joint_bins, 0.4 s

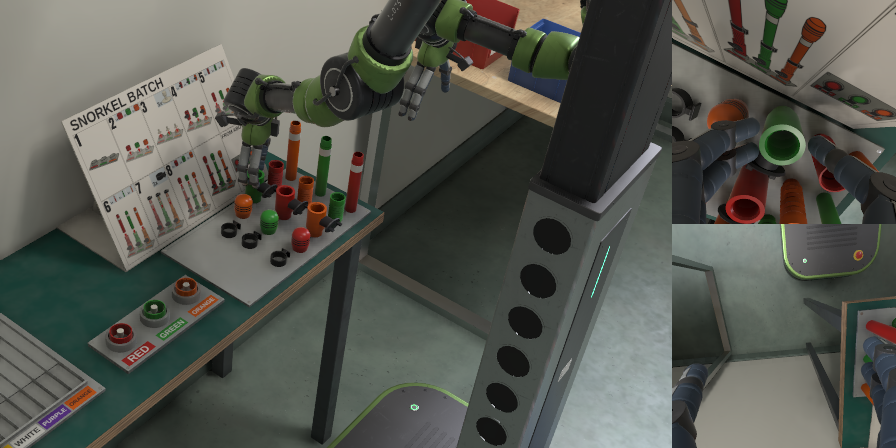R joints -7 -19 112 -40 -97 -87, 334 -260 972, 0 0 -100, 0 100 0, 126, tips 0 -75 146, 12 74 147, -12 74 147. L joints -15 17 48 44 -48 101, 534 41 833, 0 0 -100, 37 -93 0, 41, tips 0 29 145, 12 -29 147, -12 -29 147. Torso joints 840. Base. Camera -468 1309 1984, 42 -67 -62, -80 -60 10

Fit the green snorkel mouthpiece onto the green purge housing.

128 128 128 128 128 128 255 128 128 128 128 128 128 128 128 128 128 122 147 121 119 139 32 128 121 126 128 132 126 128 131 127 128 128 128 128
